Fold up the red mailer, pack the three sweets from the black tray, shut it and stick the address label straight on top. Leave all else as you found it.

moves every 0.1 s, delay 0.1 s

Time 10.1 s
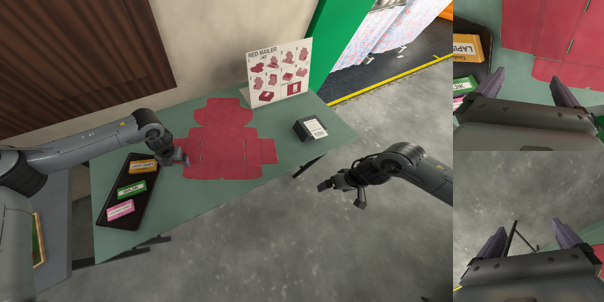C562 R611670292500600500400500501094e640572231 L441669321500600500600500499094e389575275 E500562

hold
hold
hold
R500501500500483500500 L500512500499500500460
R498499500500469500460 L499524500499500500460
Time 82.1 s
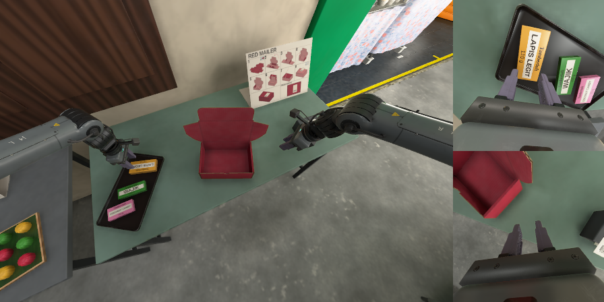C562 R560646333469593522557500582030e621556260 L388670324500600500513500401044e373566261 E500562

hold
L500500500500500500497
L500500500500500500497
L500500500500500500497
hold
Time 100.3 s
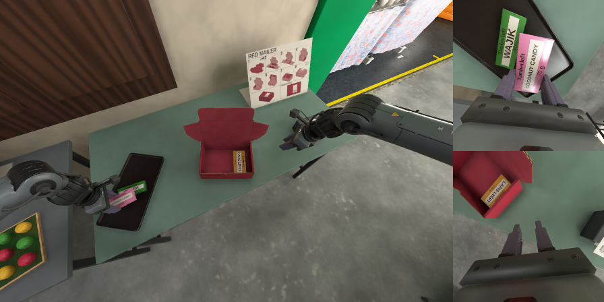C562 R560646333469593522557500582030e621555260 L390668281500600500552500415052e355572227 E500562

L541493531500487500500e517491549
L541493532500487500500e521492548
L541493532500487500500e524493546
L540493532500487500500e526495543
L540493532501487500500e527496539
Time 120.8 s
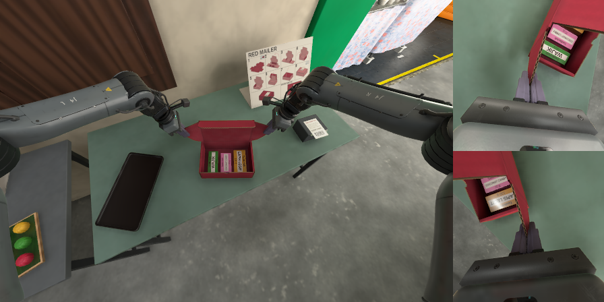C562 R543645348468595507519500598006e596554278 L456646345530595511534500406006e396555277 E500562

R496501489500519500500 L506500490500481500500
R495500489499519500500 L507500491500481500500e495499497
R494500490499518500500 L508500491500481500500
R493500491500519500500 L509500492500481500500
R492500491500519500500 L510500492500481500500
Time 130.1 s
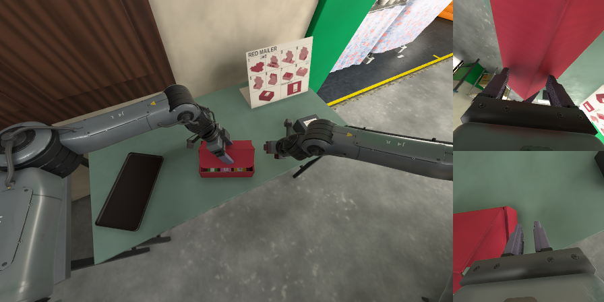C562 R545656341483589542599514508024e611562271 L503644320547588497500503600077e407571284 E500562

R470508537487499507540 L499510493511500500500
R463512535488499506540 L499506496506500500500
R462514533489498506540
R460515530490498505540
R458516524492499504533
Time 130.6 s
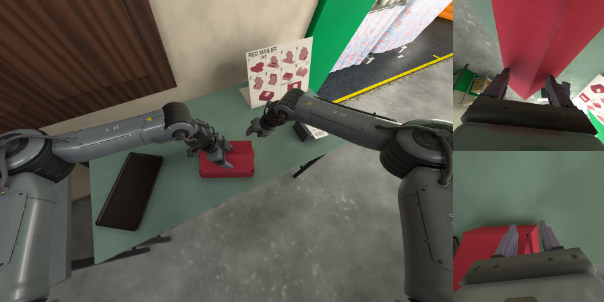C562 R526663360471594520596528507061e582570286 L503647319547588506500493600075e404573283 E500562

R455519509496500503500
R458522494
R469520485
R481514483 L500501499501500500494
R492507489 L501503499506500500500
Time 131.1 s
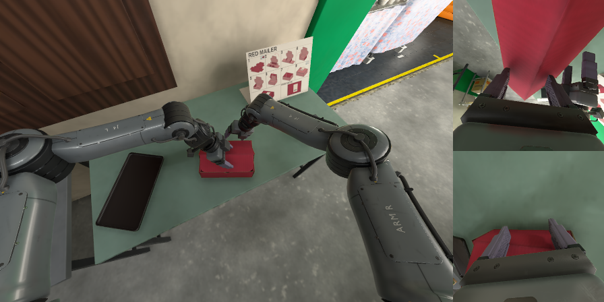C562 R507673357469594516595531506080e567578288 L502647319547588507500493600074e404573283 E500562

L501505500510500500500
R500500500 L500506500511500500500
L500506500512500500500
L500506500511500500494
L500505500510500501500e497500499
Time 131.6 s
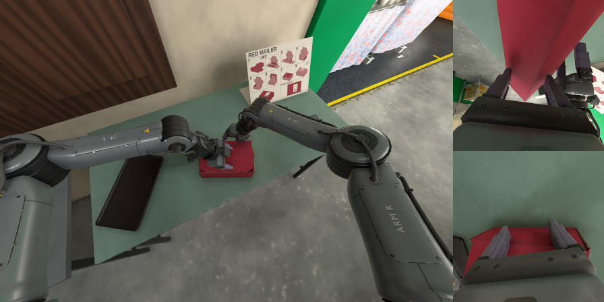C562 R506673356469594517595531506080e568578288 L502650319547585524500473596063e400576281 E500562

Re500499500 L500504501510500500500
L500504501511500500494
L500506502515499500500
L500509501517499500497
L500508501516500500500
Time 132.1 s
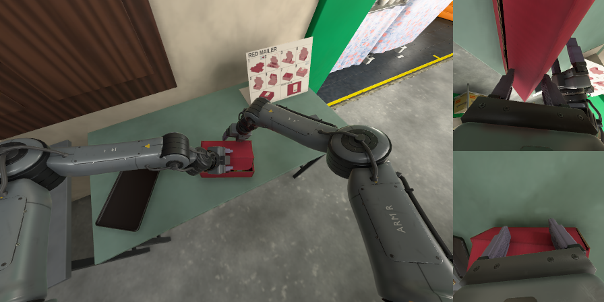C562 R506673357469594517595531506080e568578288 L503653319547576544499450587054e397578280 E500562

L500507500513500500500
L500507500509500500500
L500508499506500500503
L500508498504500500500
L500509497503500500500
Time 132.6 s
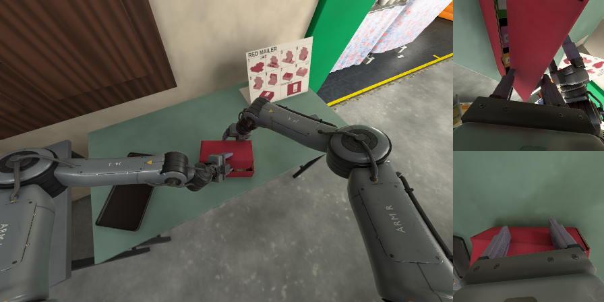C562 R506673356469594517595531506080e568578288 L503656318547568556500437578055e395584278 E500562

L500508498507500500500
R503499501 L500507499508500500500
R513493509 L501505499498500500500
R526487517500501501464 L501503498487500500500
R538484518500504504500 L501502498482500500500
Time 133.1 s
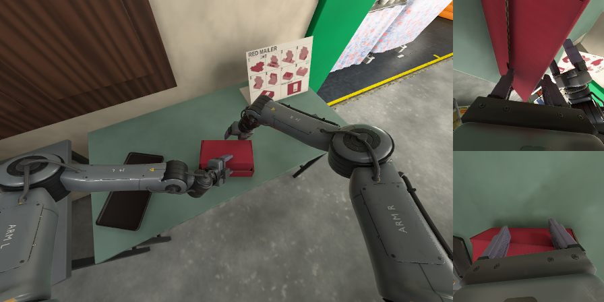C562 R512670360469593517595531505080e570577288 L503659317547569555500438578058e396586278 E500562

R545485512500507508500 L500504496481500500508
R550490502501509510500 L500506493481500500500e508492505
R550494495501511511500 L501507491481500500504e509492506
R550496492501511511500 L501511492483500500500
R550496492501510511500e552503473 L500514494486500500500
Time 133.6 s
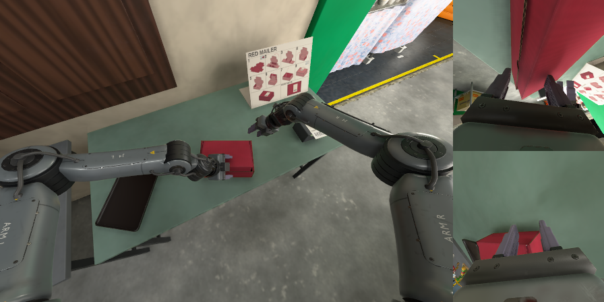C562 R538665361456586525587547490044e598577279 L503662314547583530499467594071e399583280 E500562

R551496492501510511500 L500517495492500500500
R551496493500511511500 L500516497
R550497492500511511500 L500510498498501501500
R550496493501511512500 L499501501497501501500
R551495493501511512500 L498488509498500500500
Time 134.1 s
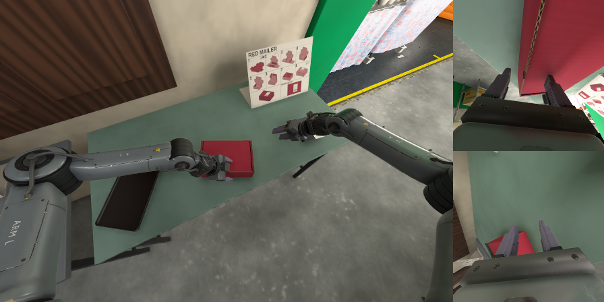C562 R566662357445575536572565474044e621580262 L502668313547586522500475597070e401585280 E500562

R552496493501510511500 L493475518498499500460
R551496494501510511500 L483470525496499502460
R551495494501511511500 L473472529493500504460
R551495493501511511500 L464482527491500505462e497478500
R552496493501511511500 L456492524491499505500e494482499
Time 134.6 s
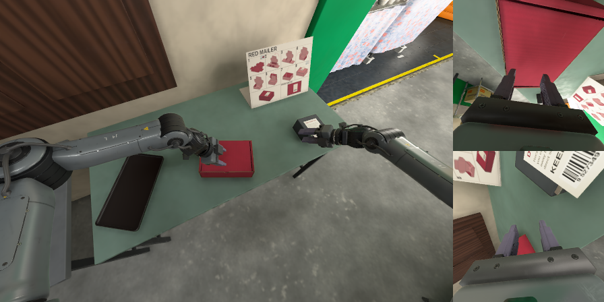C562 R595660353439562550550578463044e632584246 L491655326542590513500485599038e399575281 E500562

R552496493501511511500e511503483 L452497523492499505500
R551495494501510511500e507503486 L454497521492500505500
R552495495501510511500 L462497519493500504500
R548500497500511510500 L471498515494500504500
R529509505500509509500 L484499507
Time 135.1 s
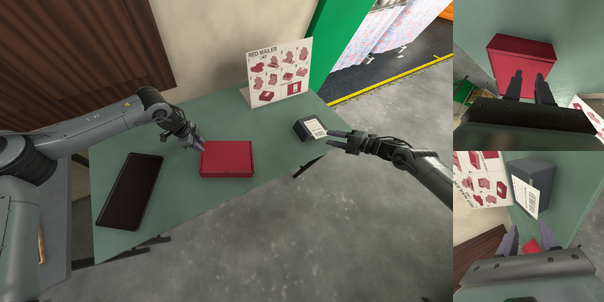C562 R623658350439549563524586456044e636588238 L469653337535594500500499600029e399569281 E500562

R508515513501507507500
R498512510501504504500
hold
hold
hold
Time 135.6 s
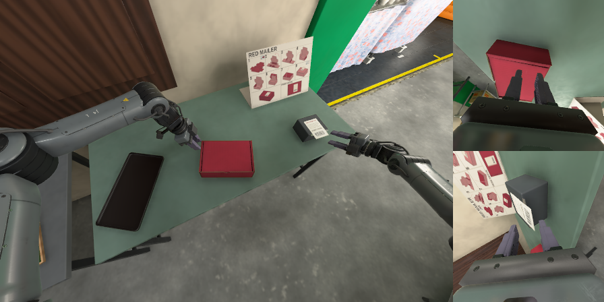C562 R626662353440544567515588456044e633594241 L468653337534594500500500600029e399569281 E500562

hold
hold
R499500501 L499501500
hold
hold
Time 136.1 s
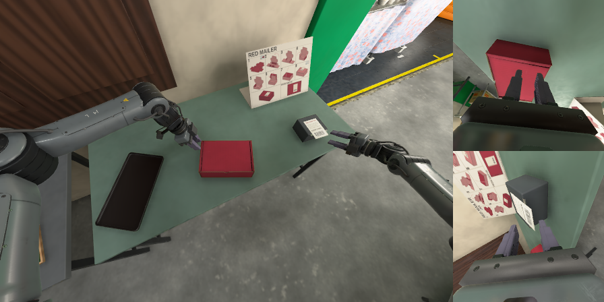C562 R625662353440544567515588456044e633594242 L468653337534594500500500600029e399569281 E500562

R498501502
R492506509
R485511517500500500470
R482513519
R485511516
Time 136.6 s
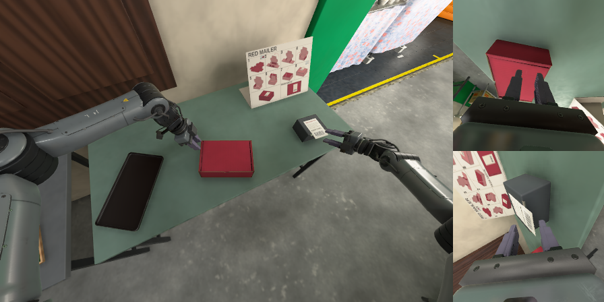C562 R620666359440544567515588456044e628597247 L467653337534594500500500600029e399569281 E500562

R492505509500501500500
R498500503
hold
R501499500
R500499500500500500486
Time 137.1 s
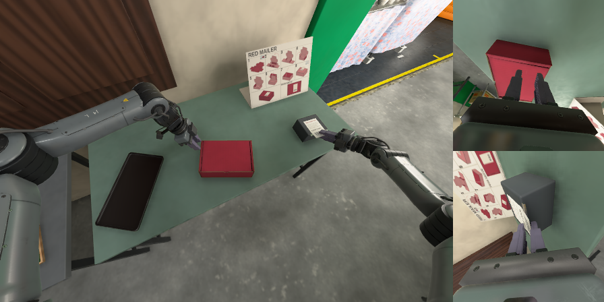C562 R618667362441544567515588456014e626598250 L467653337534594500500500600029e399569281 E500562

hold
R500502500
hold
R500502499
R501490499
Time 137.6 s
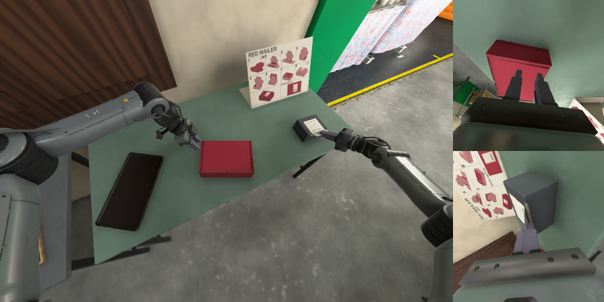C562 R618666362440543568515589456000e627598249 L467654337534594500500500600029e399569281 E500562

R502475497
R508462491
R511457485
R499461480
R482471478
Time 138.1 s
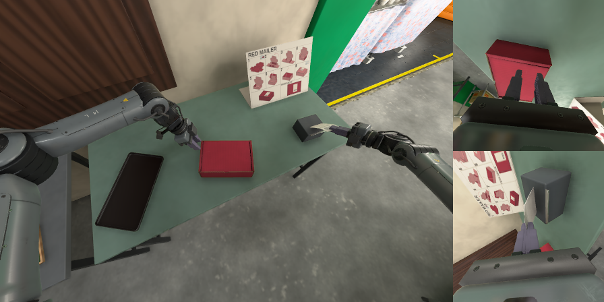C562 R620647356441544568515588456000e636586238 L468653337534594500500500600029e399569281 E500562

R465485482500501500500
R454496487500503500500
R449501489500504500500
R450501490500504500500
R450501490500503501500
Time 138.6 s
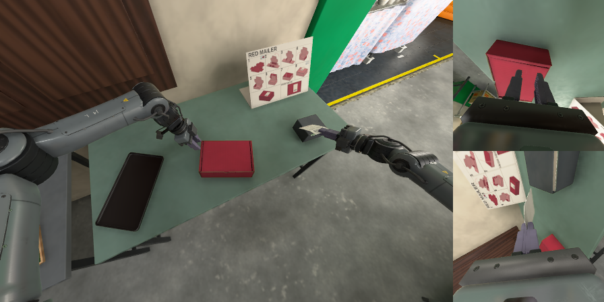C562 R596644348445545571513588455000e641583228 L467653337534594500500500600029e399569281 E500562

R450502489500503501500e500500500
R450501490500504500500e499501503
R450501490500504500500e497505507
R450502489500504500500e496505510
R450501489500504500500
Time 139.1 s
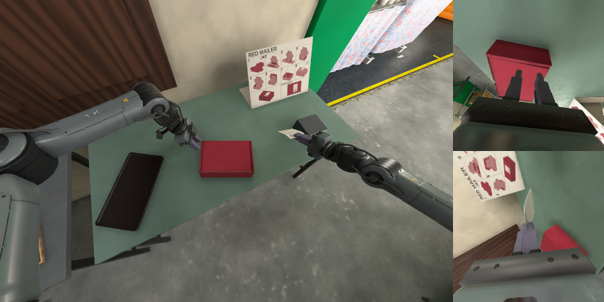C562 R569645342450544575509588454000e639585230 L468653337534594500500500600029e399569281 E500562

R450501490500504500500
R450502490500504500500
R450501490501504500500
R450502489500504500500
R450501489500504500500
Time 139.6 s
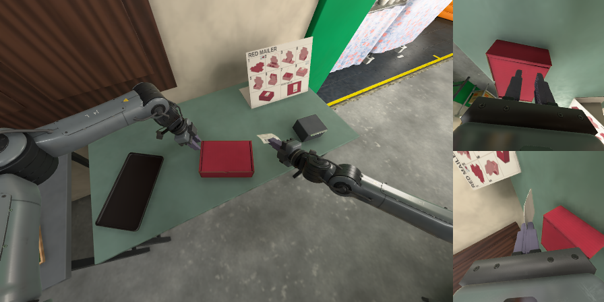C562 R541645337457544578506588453000e633593241 L468654337534594500500500600029e399569281 E500562

R450501490500504500500e477518529
R450501490500504500500e473519530
R450501489500504500500e469521529
R450502489500504500500e465522528
R452502490500504500500e462521527
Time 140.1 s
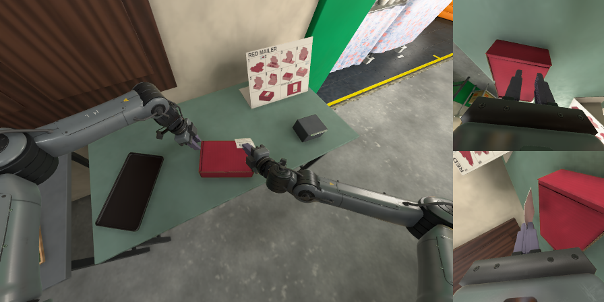C562 R513646331463544582502588453000e617604257 L468654337534594500500500600029e399569281 E500562

R458501491500503500500e465517523
R467501493500503500500
R483500496
R495500498
hold
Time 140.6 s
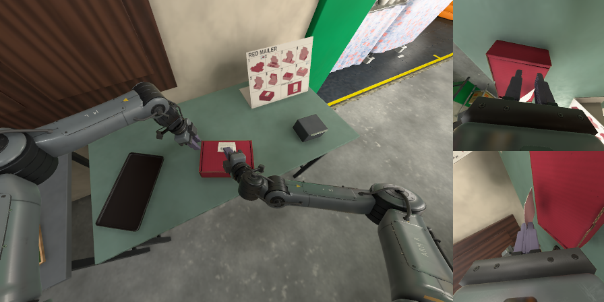C562 R499646328466544583500588453000e605609265 L467653337534594500500500600029e399569281 E500562

hold
hold
hold
R501500500
hold
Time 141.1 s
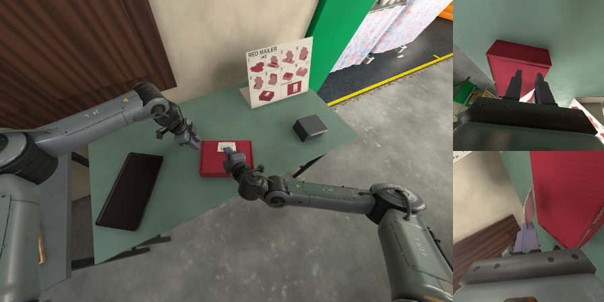C562 R499646328466544583500588453000e605609265 L467653337534594500500500600029e399569281 E500562

hold
R500500500
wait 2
R500509499
R499517496 L503500500
R499521491 L517500500
R500521488 L534499500
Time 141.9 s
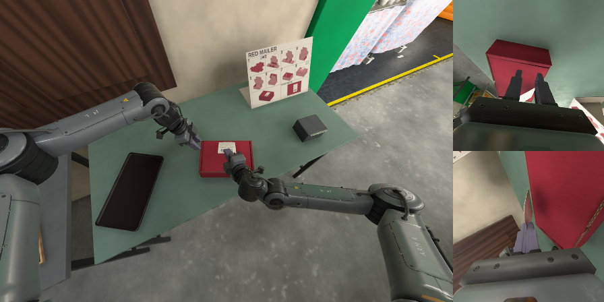C562 R499651327466544583500588453000e604610265 L469653337534594500500500600029e401569282 E500562

R501520489 L544499501
R501518491 L546499501
R500516495 L546500500
R500514498 L544504500
R500508499 L536513501
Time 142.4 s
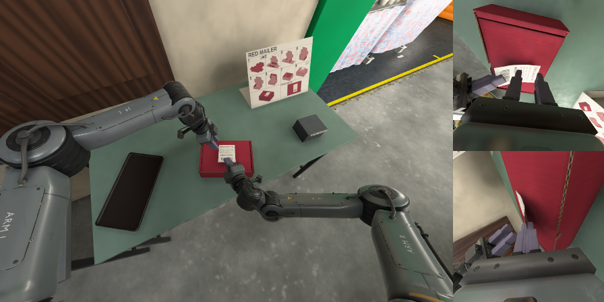C562 R499661322466544583500588453000e601614265 L493653337534594500500500600029e419572288 E500562

L526522500
L513525500
L503522500e505509499
L499517500
R500500500500500500510 L500512500
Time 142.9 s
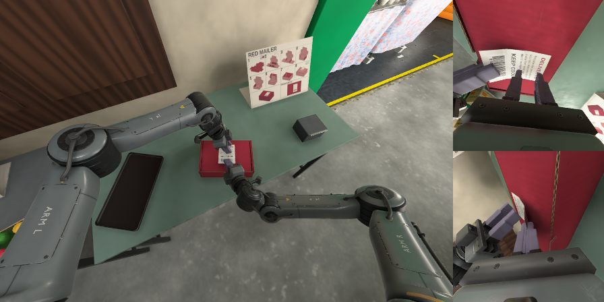C562 R499662322466544583500588453000e601614265 L502665337534594500500500600029e426577289 E500562

R500498501 L500508500503500500500
R500496501e499496503 L500507500505500500500
R500495500
L500508500502500500500
hold
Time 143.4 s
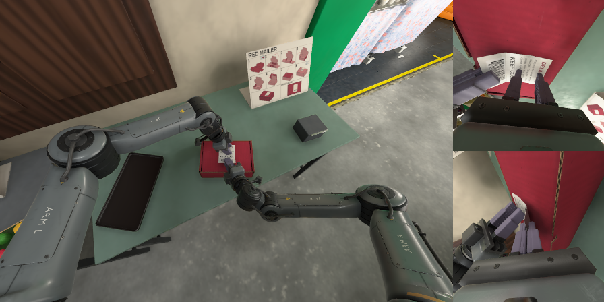C562 R499662323466544583500588453010e601613265 L502665337534594503500497600029e425578288 E500562

R502500495
R507497485
R513491471500500500540 L501505499
R520485464500500500540 L500496494499500500500
R524482466500500500536 L500488488496500500500
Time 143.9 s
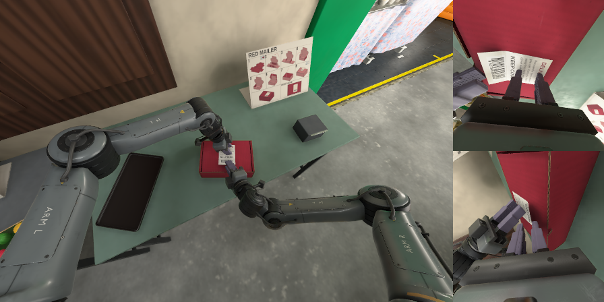C562 R502659313466544583500588453031e605612264 L502665337534594503500497600028e424578288 E500562

R522483472e509498494 L501488478
R517486480e507504491 L500498471
R509492489e504507490 L499510477501500500500
Re500504495 L500516488502500500500
L500511497502500500500
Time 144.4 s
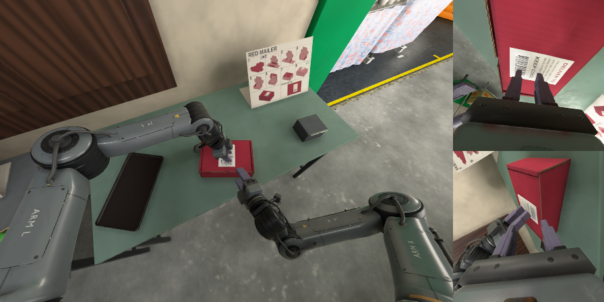C562 R511652302466545583500588452060e609612260 L502665326534594501500499600029e418579287 E500562

L500505500503500500500
L500505499503500500500
L499503499503500500500
L497491499500500500500
L492477499497500500532
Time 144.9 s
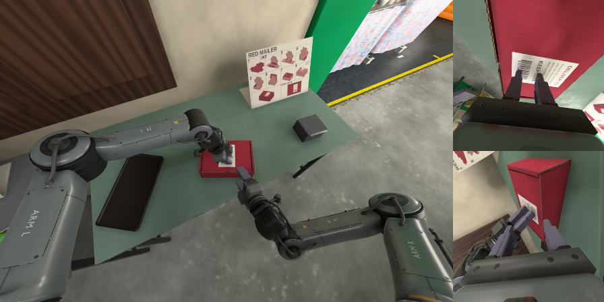C562 R511652302466544583500588453060e609613260 L502666325534594506500494600029e416578287 E500562

L483466498496500500500
L473465495496500500500e476479493
R500500500 L465470491e467480488
L460477488
L458480486
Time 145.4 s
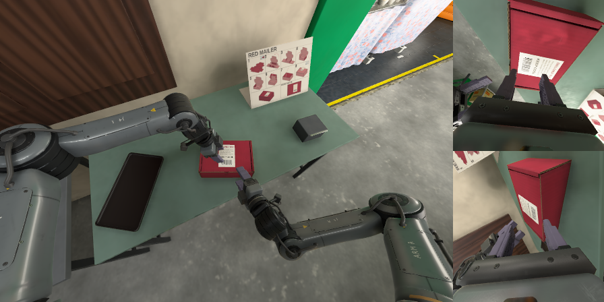C562 R511651302466544583500588453060e609612260 L488648322534594501500499600061e401568282 E500562

L459480488
L465485490
L474488492
L486494495
hold
